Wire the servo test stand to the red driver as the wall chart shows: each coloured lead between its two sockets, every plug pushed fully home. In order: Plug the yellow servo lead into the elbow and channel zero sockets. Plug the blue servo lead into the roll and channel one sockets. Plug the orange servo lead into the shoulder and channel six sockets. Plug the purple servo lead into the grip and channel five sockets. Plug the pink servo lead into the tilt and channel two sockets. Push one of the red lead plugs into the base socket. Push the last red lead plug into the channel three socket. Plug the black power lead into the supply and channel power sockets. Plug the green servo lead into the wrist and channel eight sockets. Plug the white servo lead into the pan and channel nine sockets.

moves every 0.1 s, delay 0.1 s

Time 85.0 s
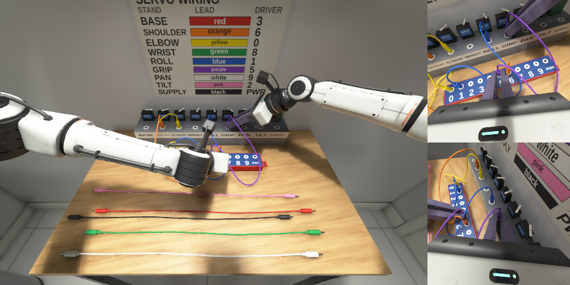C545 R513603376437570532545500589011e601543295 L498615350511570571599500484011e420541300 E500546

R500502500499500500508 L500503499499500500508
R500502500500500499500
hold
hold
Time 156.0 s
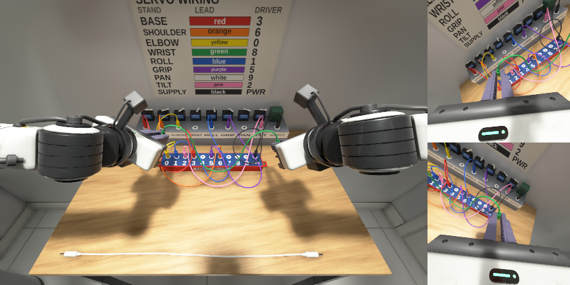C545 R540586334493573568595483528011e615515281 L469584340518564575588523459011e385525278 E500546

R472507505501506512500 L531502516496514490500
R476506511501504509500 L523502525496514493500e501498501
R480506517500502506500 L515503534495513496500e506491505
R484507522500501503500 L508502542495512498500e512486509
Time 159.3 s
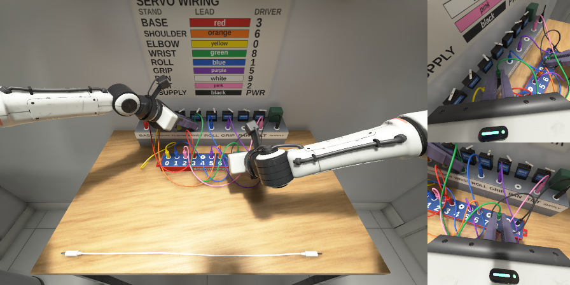C545 R521615352486569571598500519011e597535298 L482603376553569550568501427011e399532291 E500546

R500508500 L500510500
R500506500 L500507500
R500503500 L500504500
hold
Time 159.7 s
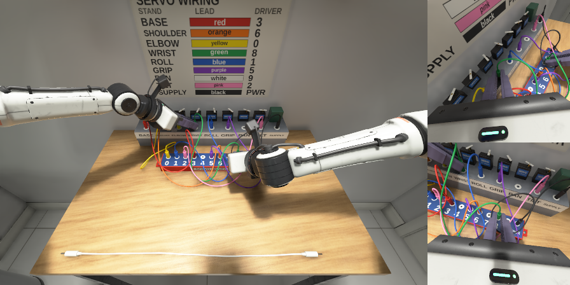C545 R521615351486570570598500519011e597535297 L482603375552570549568500427011e399532290 E500546

hold
R500502500499500500515 L500504500499500501514
R500502500499500500508 L500504500499500501508
hold
hold
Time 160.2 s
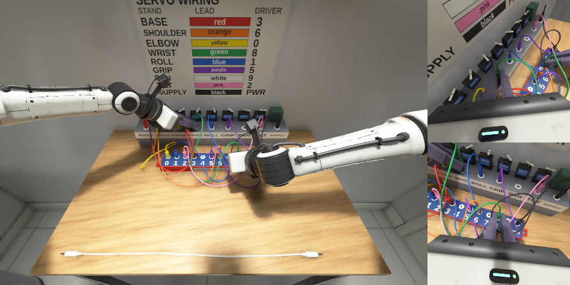C545 R521615351486570570598500519025e597535297 L482604375552571548568500427025e399532290 E500546

L500499500
R500497498 L499496498
R500494496 L497494497
R501489492 L494490495e494490495
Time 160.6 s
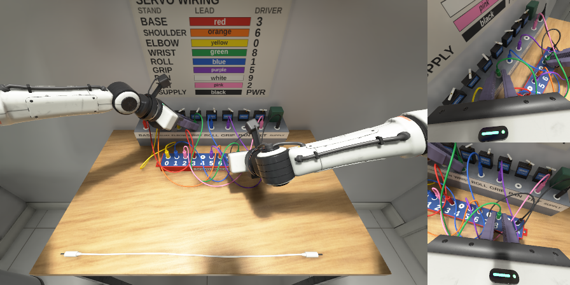C545 R521614350486571569598500519019e598534297 L482603374552571548568500427019e398531290 E500546

R503484488499499499508 L491484491500500501508
R504479485498498497500 L488479488499501503500
R504476484496497495521e505475495 L487477486498502505521
R505477485494494493500e502471494 L487478485496503508500
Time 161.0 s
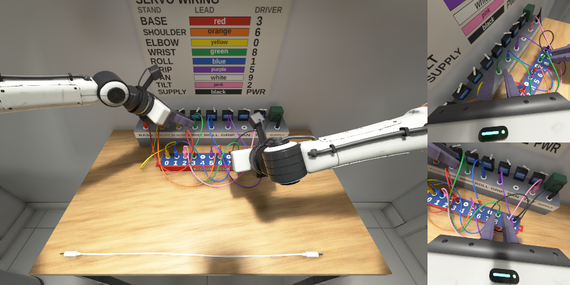C545 R522605344487573567597497522024e600527295 L477594370549573547567502426040e394524286 E500546

R507479487492492491524e502468492 L487480483495504511509
R508481487491491489500e501471492 L487483482495505513500
R508484486490491488500 L486487480495506513500
R509486484490491488500 L485489477494505513500
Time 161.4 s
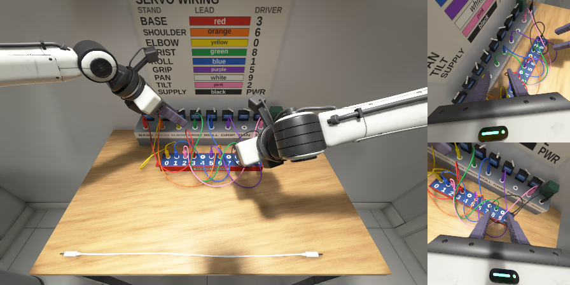C545 R526597338491583556592486536048e601514291 L471586362538584538561508421049e393516283 E500546

R510488483490490488500 L483491475494505514500
R511491481490490488500 L482494473494506515500
R512493479489490488505 L480497471494505514504e501484494
R513494477489490488500 L478499468494505514500e499484492
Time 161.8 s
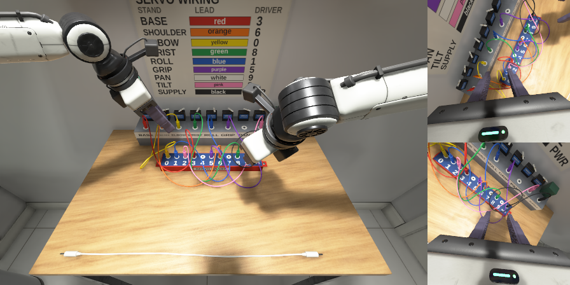C545 R531592329500591542582476552048e601507289 L464583350522593528552513416049e393510281 E500546

R514495477490491488500 L477500467495505514500e498486491
R514498476490491488500 L476502466494505514500
R515500475490490488504 L476504465494505514504
R516501475490490488497e495492499 L475506464494505514504
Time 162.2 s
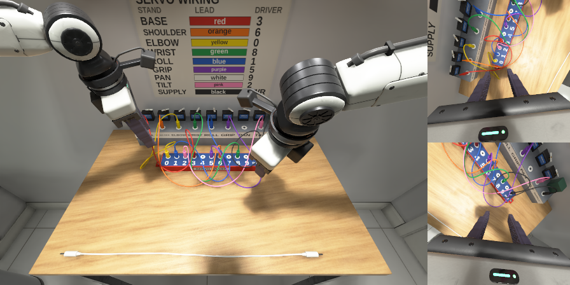C545 R537591319511595529568471567053e600504288 L454584334504598519543515411053e392505277 E500546

R516502475490490488500 L475508463494505514497
R515504474490491488500 L474510462494505514500
R515506474490491488500 L474511463494506514500e499494495
R515508474490490487500 L475512464494505514500
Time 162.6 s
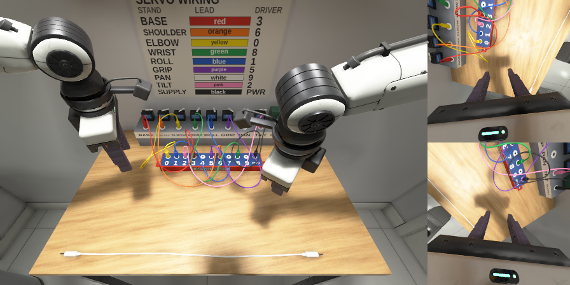C545 R544592308525595518552471581050e597502288 L443588318485598511532516406050e390503273 E500546

R516509475490490487500 L476513464494505514500
R515510475490491488500 L475514464494505514500
R514510476490491488500 L476515465494505514500e500509505
R514512477490490488500 L477516467494505514500e503511509
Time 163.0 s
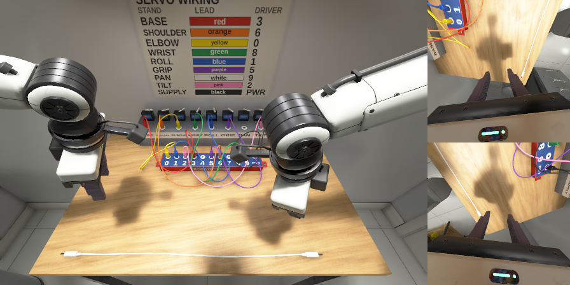C545 R551596297541591509534476591050e591503292 L432594302466594505521513403050e390504274 E500546

R513513478490490488500 L478518469494505514500
R512514479490490488500e477508513 L480518470494505514500
R512516480490490488500e475512514 L481519472494505514500
R511519482490491489500e475517514 L482522474495505514500
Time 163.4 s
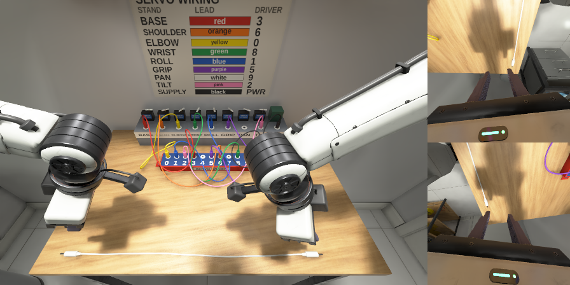C545 R556603288556583504515485598050e581507298 L423602289447585501511508401050e395507280 E500546

R510521483490491489500e474521514 L483524475495505513500
R509521485491492490500e474522512 L485524477495505512500
R507520487493493491500 L488522481496504510500
R505516491495495494500 L492518487497502507500
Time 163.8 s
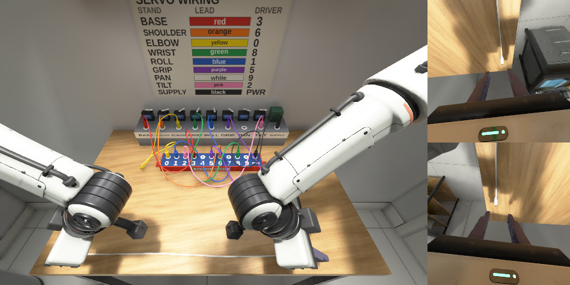C545 R561612281568573501502497600050e570517303 L417612279432573500503502400050e405515291 E500546

R504511494497496496500 L495513492498501504500
R502506497 L497506496499501502500
R500502499499500500500
L500500499
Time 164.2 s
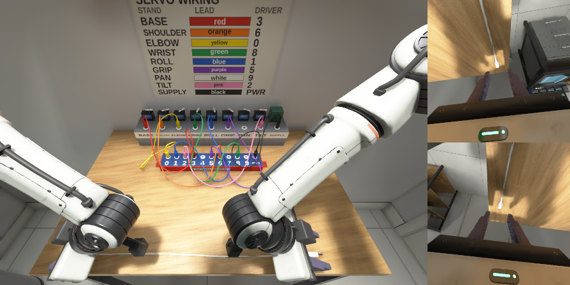C545 R562615280571570501498500600050e567521304 L415615277429571499501501400050e408519294 E500546

hold
R500500500500500500477 L500501500500500500478
R499503500500499500500 L500503501
R498507500500499500471 L499506501499500500471
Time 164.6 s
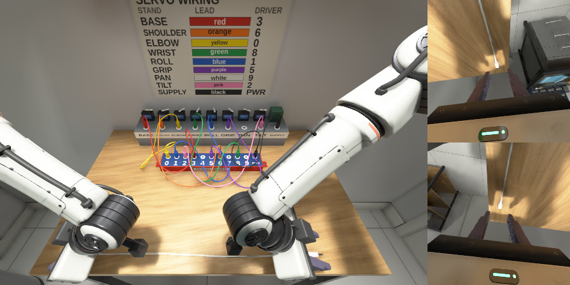C545 R561616280571571501498500600050e567521304 L415616277429571499502501400036e408520294 E500546

R498510500 L499510502499501500500
R498512500500499500500 L499512502e496515501
R499512500 L499512501e494517500
R499510500 L499510501e496513500
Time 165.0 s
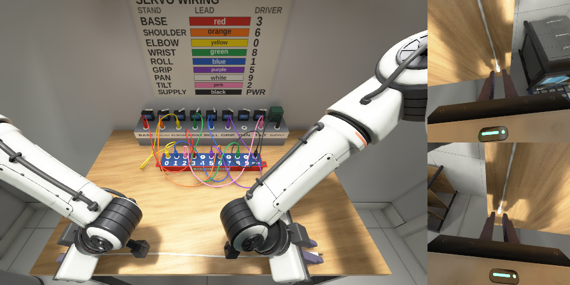C545 R561620280571570502497500600021e564525304 L415621277429571499501500400021e407525294 E500546

R499508500 L500508501e497511500
R500507500 L501507500e499507501
R500505500 L500505500
R500503500 L500503500
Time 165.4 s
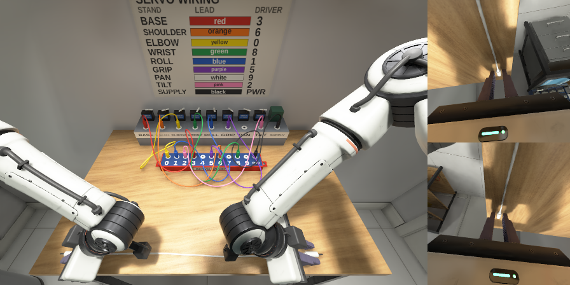C545 R560623280571570502497500600021e563527305 L415623278429570499501500400021e407528295 E500546

L500504500
L500504500500501499500
R500502500500500501479 L500504500500501499479
hold
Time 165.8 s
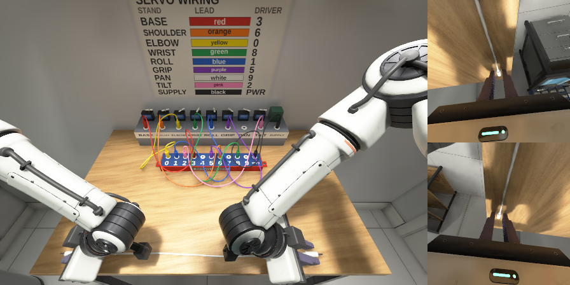C545 R560623280571570502497500600021e563527305 L415623278429570500500500400021e407528295 E500546

hold
hold
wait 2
R501502501500500500500
hold
